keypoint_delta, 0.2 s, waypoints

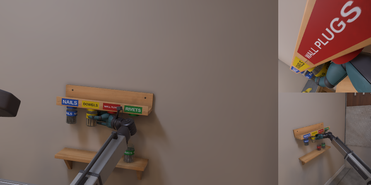R -209 458 1825, -100 0 7, 7 0 100, 50, tips 15 11 123, 21 76 123, 3 76 123, -13 77 119, -28 74 107. Base. Camera 1588, 1 17 98, 100 -7 0

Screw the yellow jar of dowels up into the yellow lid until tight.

R502501499499500498501500507t500500500i500501500m500501500r500501500l500501500 B500500500
